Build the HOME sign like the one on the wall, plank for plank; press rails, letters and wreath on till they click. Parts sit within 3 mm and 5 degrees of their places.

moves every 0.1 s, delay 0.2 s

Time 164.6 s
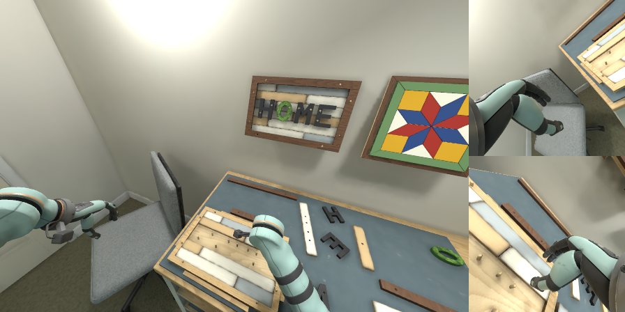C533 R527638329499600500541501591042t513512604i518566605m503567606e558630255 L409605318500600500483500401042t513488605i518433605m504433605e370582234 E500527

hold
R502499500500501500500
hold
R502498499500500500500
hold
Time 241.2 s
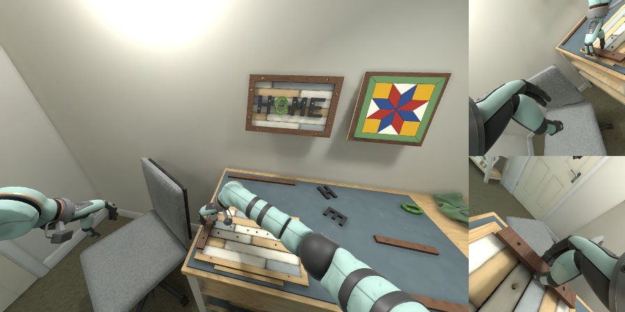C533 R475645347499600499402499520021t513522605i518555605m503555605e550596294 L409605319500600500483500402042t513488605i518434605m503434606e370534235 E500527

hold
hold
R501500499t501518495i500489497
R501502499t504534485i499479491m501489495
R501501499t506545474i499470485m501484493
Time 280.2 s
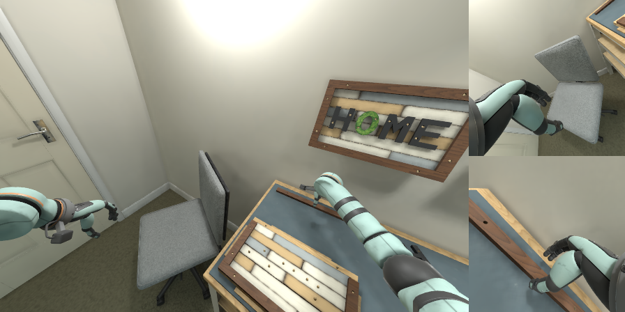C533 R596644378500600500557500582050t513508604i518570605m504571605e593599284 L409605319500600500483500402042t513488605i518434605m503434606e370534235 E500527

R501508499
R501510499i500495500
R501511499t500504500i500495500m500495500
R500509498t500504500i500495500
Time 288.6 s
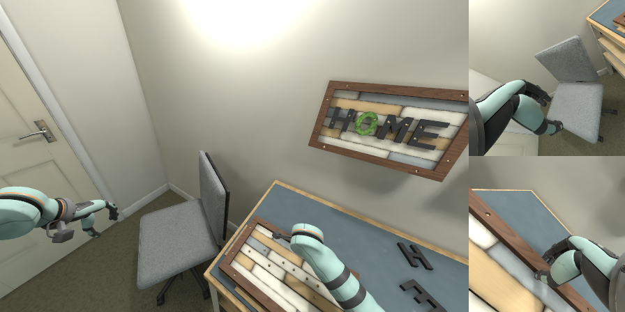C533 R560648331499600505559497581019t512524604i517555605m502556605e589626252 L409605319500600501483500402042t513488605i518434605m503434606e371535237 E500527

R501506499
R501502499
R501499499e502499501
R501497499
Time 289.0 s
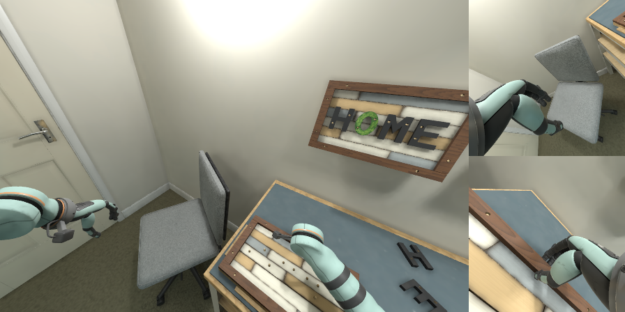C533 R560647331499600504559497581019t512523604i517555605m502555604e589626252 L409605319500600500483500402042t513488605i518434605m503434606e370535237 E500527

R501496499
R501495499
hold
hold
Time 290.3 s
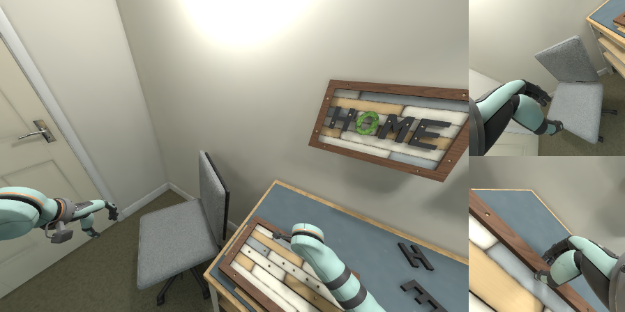C533 R560647331499600504559497581019t512523604i517555605m502555604e589626252 L409605319500600500483500402042t513488605i518434605m503434606e370534236 E500527

R501511499
R501514499
hold
R501513499
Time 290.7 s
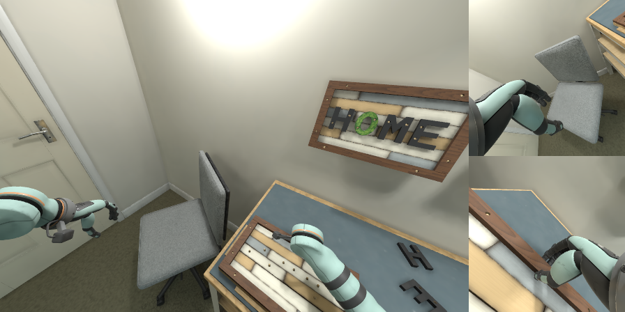C533 R560648332499600505559496581019t512523604i517555605m502555604e589626252 L409605320500600501483501402042t513488605i518434605m503434606e371535237 E500527

R501507499
R501502499
R500499499
R500496499
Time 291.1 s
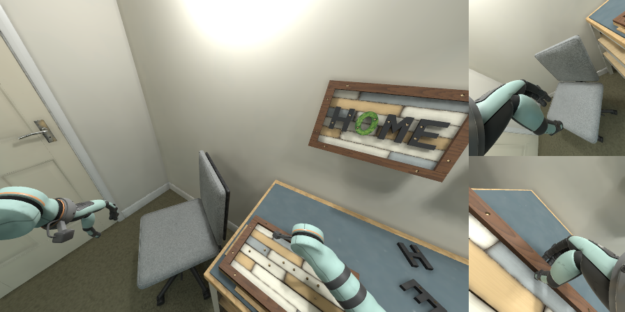C533 R560647331499600504559497581019t512523604i517555605m502555604e589626252 L409605319500600500483500402042t513488605i518434605m503434606e371535237 E500527

R501496499
R501496499
hold
hold
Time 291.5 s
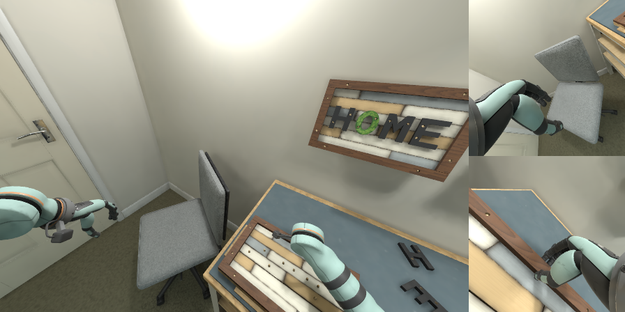C533 R559647330499600504559498581019t512523604i517555605m502555604e588626251 L409605319500600500483500402042t513488605i518434605m503434606e370534236 E500527

hold
R500498499t505535483i499477490m502489496
R500499499t501513497i500492498m501496499
Rt500499500i499500500m499500500
Rt499499500i497501500m499501500
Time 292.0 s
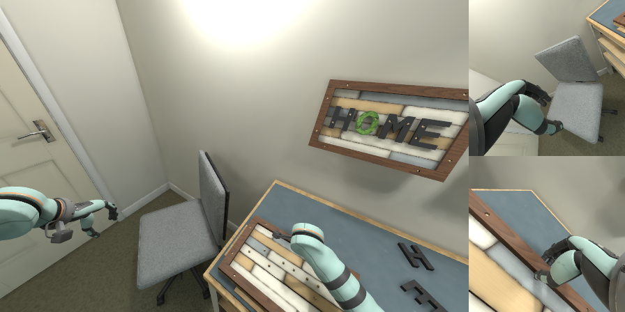C533 R559647330499600504559497581020t513523604i520555605m503555605e588626251 L409605319500600500483500402042t513488605i518434605m503434606e370534236 E500527

Rt499499500i499502500m499502500
R501496498t499499499i500502499m500502499
R501489498t500495499i500505499m500506499e500499503
R501482499499500500500t500494499i500507499m500507500
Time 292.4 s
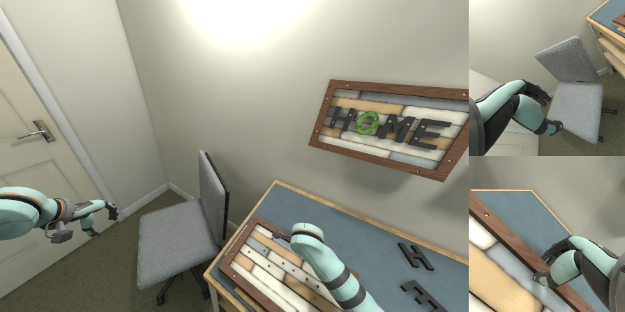C533 R559647330499600504559497581025t513520605i518557606m502558605e588626251 L409605319500600500483500402042t513488605i518434605m503434606e370534236 E500527

R501481500498500500500t500496500i500505500m501505501
R500483500497500499500t500499501i500501501m501501501
R500489499m501498501
Rt500501500
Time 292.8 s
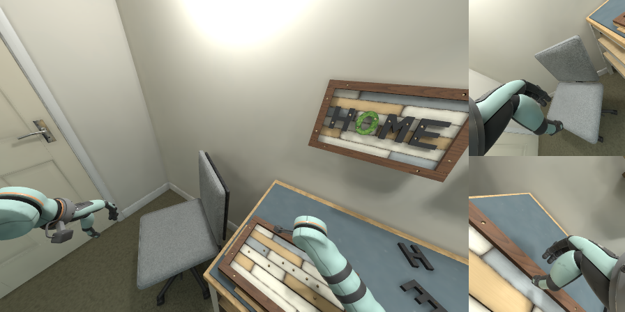C533 R560640330499600502559499581036t512515604i518563605m503564605e585626253 L409605319500600500483500402042t513488605i518434605m503434606e370534236 E500527

Rm500499500
hold
R503499499t500498500i500502500m500503500
R514499499500504500500t500492500i500508500m500508500
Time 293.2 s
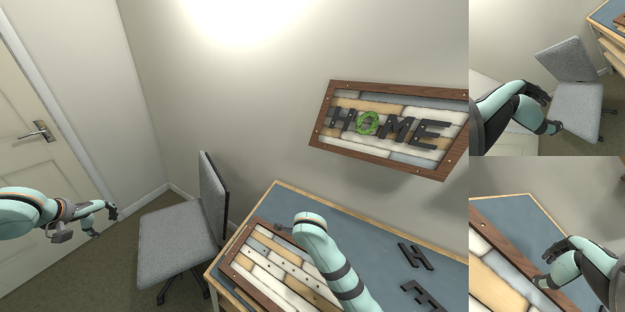C533 R559638330500600501559500581034t512516604i518562606m503562605e583627254 L409605319500600500483500402042t513488605i518434605m503434606e370534236 E500527

R527499497500509500500t500487500i500513500m500513500
R542499495500515500500t500483500i500517500m500517500e510499493
R554499495500519500500t500482500i500515500m500518500e513498493
R559499494500520500500i500512499e512498493
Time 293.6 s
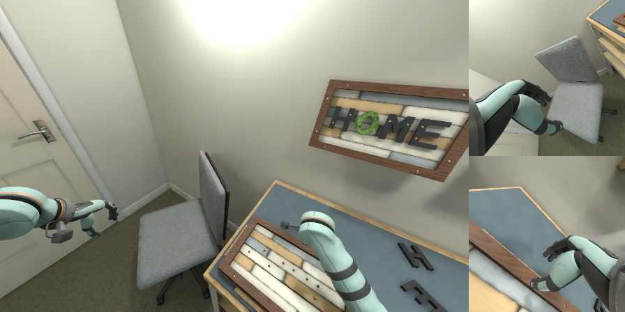C533 R568638329500600500566500575052t512507605i518572606m503572606e584627253 L409605319500600500483500402042t513488605i518434605m503434606e370534236 E500527

R561499494500520500500e512497495
R561499494500521499500e512495498
R560499494499521499500e513493500
R561498494499521499500e514492503
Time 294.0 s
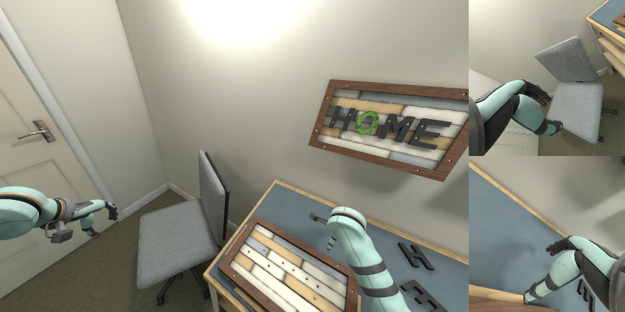C533 R594638327499600500586501551081t512492604i518586605m503587606e590626249 L409604319500600500483500402042t513488605i518434605m503434606e370534236 E500527

R561499494500521499500e515491505
R561499494500521499500e517489506
R561498494500521499500e518486509
R560498494500521499500e518483511
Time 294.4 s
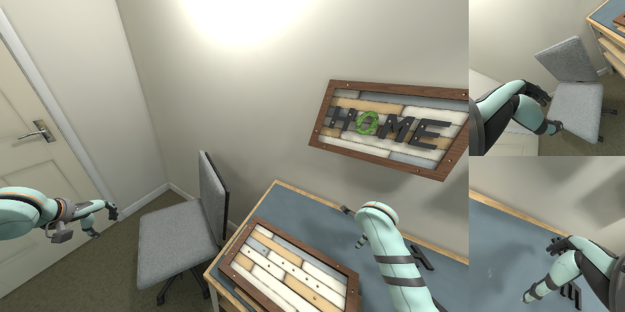C533 R621638325499600499598501521081t512492604i518586605m503587606e596623250 L409605319500600500483500402042t513488605i518434605m503434606e370534236 E500527

R559499494500520499500e519480512
R555504494500517499500e521479510
R549508495501513499500
R537510496501508499500
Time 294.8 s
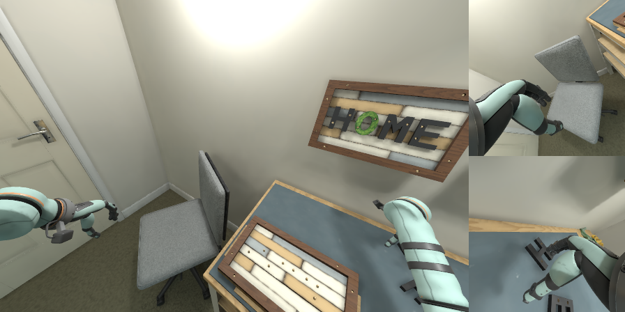C533 R647639323499600499600501490081t512492604i518586605m503587606e604615255 L409605319500600500483500402042t513488605i518434605m503434606e370535236 E500527

R523510497
R511506498500501499500
hold
R500498499
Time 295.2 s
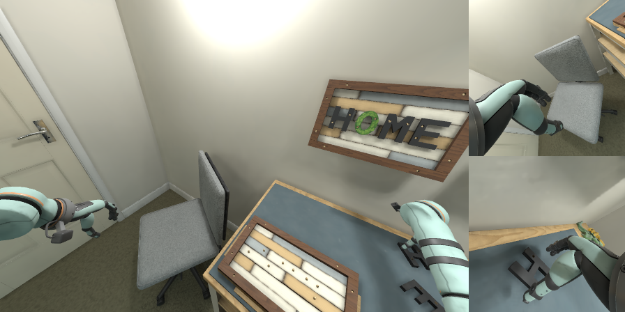C533 R661644322499600499598501480081t512492604i518586605m503587606e610609257 L409605319499600500483500402042t513488605i518434605m503434606e370534236 E500527

hold
hold
hold
R499499500
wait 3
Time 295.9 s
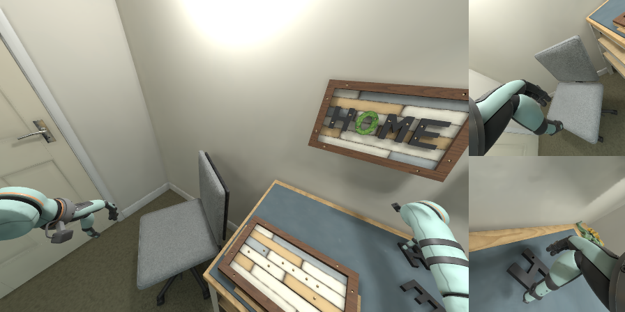C533 R661644322500600499598500480081t512492604i518586605m503587606e611608257 L409605319500600500483500402042t513488605i518434605m503434606e370534236 E500527

R499503499t500507500i500494500m500496499
R499508499501500500500
R500510499t500506500i500495500m500495500
R500511499t500505500i500495500m500494500
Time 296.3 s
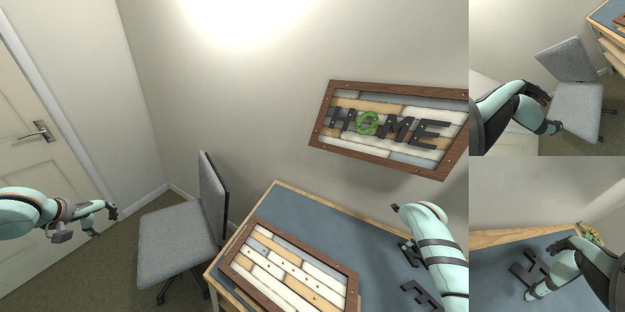C533 R661645322500600500598500480076t513496604i518583605m503585605e610608257 L409605319500600500483500402042t513488605i518434605m503434606e370534236 E500527

R500508499t500506500i500495500m500494500
R500505499t500506500i500495500m500495500
R499502499t500506500i500495500m500495500
Rt500506500i500495500m500495500
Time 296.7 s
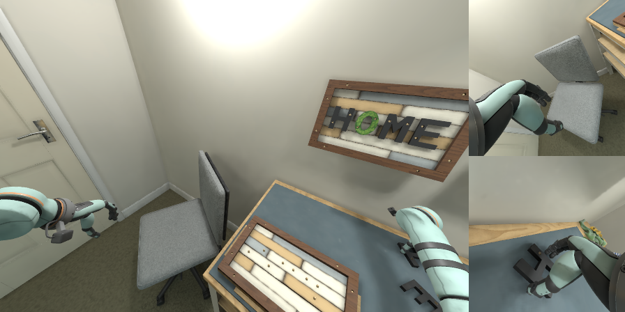C533 R661650322500600500598500480062t513503604i518576605m503578605e610609257 L409605319500600500483500402042t513488605i518434605m503434606e370534236 E500527

Rt500505500i500495500m500495500
Rt500500501i500501500m500495500
Rt500504500i500498500m500499500
Rt501510500i500495500m500499500
Rt501516499i500491500m500497500
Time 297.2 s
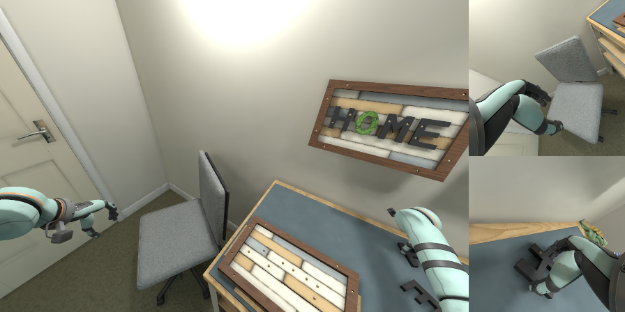C533 R661651322500600500598500480055t513506605i518573605m503574605e610609257 L409605319500600500483500402042t513488605i518434605m503434606e370534236 E500527

Rt501515499i500490500m500496500
Rm500495500
hold
Rt500514499
hold
Rt501514499
Rt502514499i500492500
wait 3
Rt500514499
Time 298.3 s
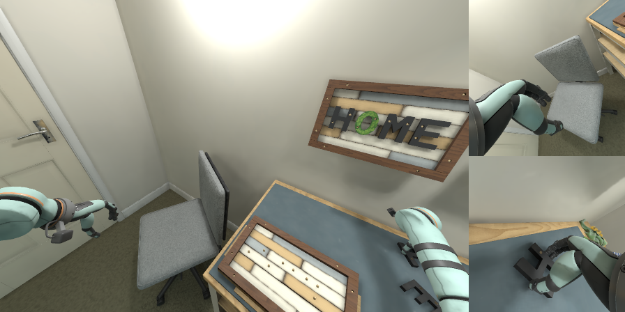C533 R661651322500600500598500480054t513507605i518573605m503574605e610609257 L409605319500600500483500402042t513488605i518434605m503434606e370534236 E500527

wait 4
R500488499
R500479499
R500478499
R500481499e503496502
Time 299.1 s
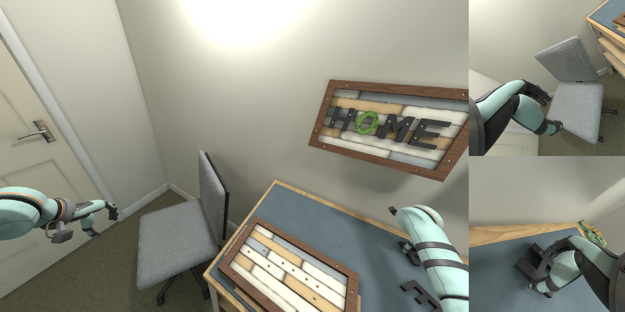C533 R661647322500600500598500480054t513507605i518573605m503574605e610609257 L409605319500600500483500402042t513488605i518434605m503434606e370534236 E500527

R500488499
hold
hold
hold
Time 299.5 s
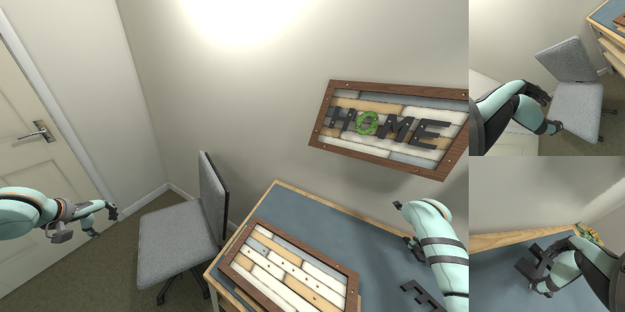C533 R661641322500600500598500480054t513507605i518573605m503574605e611608257 L409605319500600500483500402042t513488605i518434605m503434606e370534236 E500527

R487498499500493500500
R472498500500484500500
R459497500500476500500
R448497500500470500500e498514470
R442498500500467500500e501509469
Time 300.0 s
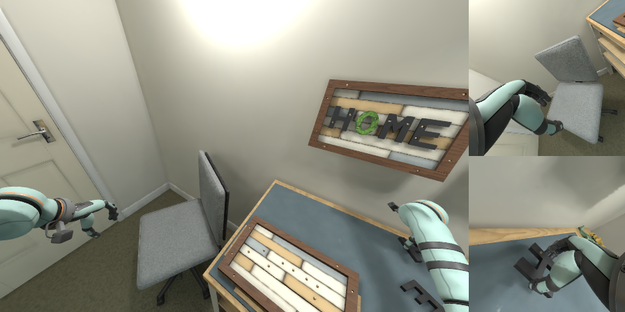C533 R655641322500600500600500491054t513507605i518573605m503574605e610611253 L409605319499600500483500402042t513488605i518434605m503434606e370534236 E500527

R441498500500466501500
R441498500500465501500
R440498501500465501500
R440498501500465501500e507497487
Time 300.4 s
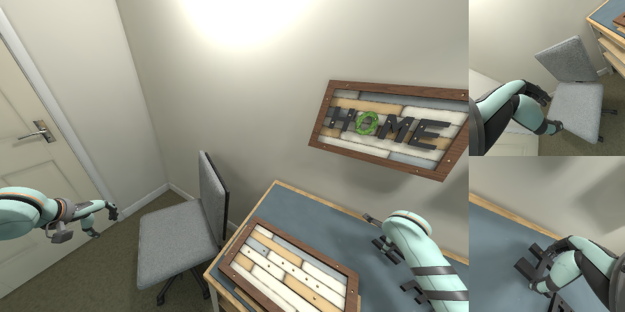C533 R631641323501600500592499539054t513507605i518573605m503574605e609616241 L409605319500600500483500402042t513488605i518434605m503434606e370534236 E500527

R440497500500465501500
R440497500500465502500
R441497500500465502500
R441497500500464501500
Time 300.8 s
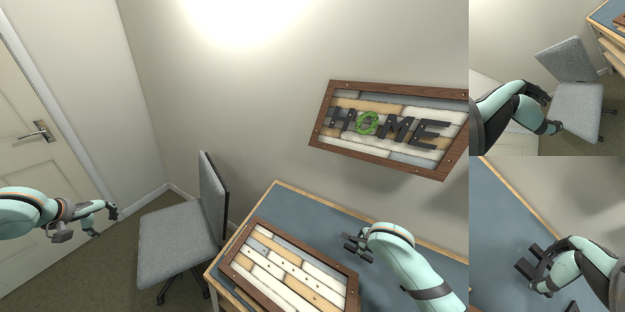C533 R605640323502600501559499580053t513507605i518573605m503574605e611615235 L409605319500600500483500402042t513488605i518434605m503434606e370534236 E500527

R441498500500465501500
R440498501500465501500
R440497501500465501500
R441496500500465501500
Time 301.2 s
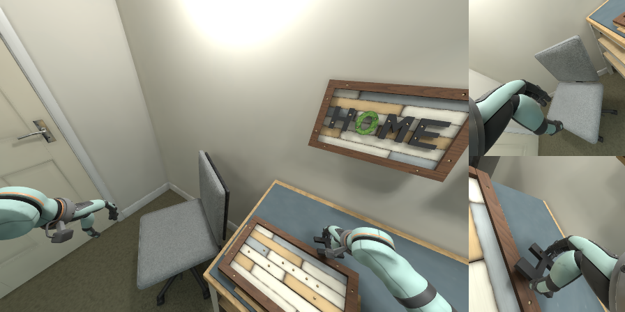C533 R578639323501600501510499599053t513507605i518573605m503574605e612614238 L409605319500600500483500402042t513488605i518434605m503434606e370534236 E500527

R441497500500465501500
R440497501500465501500
R441497501500466501500e480500536
R445499500500470501500e476502533
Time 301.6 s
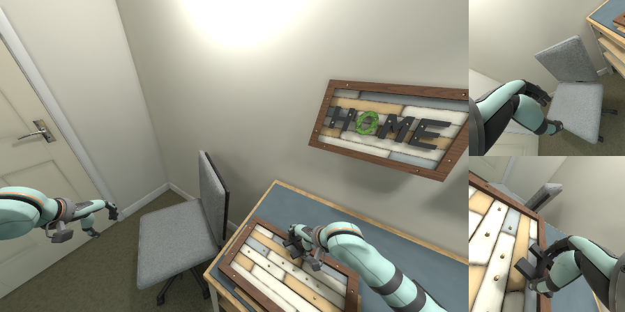C533 R552639324501600501458500591053t513507605i518573605m503574605e609613249 L409605319500600500483500402042t513488605i518434605m503434606e370534236 E500527

R450501500500475501500e474502529
R462504500500485501500
R475504499500494501500
R487502499500498500500
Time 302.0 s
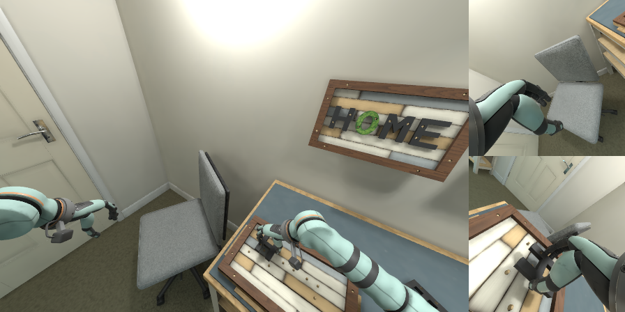C533 R528639324501600501422500563053t513507605i518573605m503574605e600614263 L409605319500600500483500402042t513488605i518434605m503434606e370534236 E500527

R496500499500499500500
R501499499
hold
hold
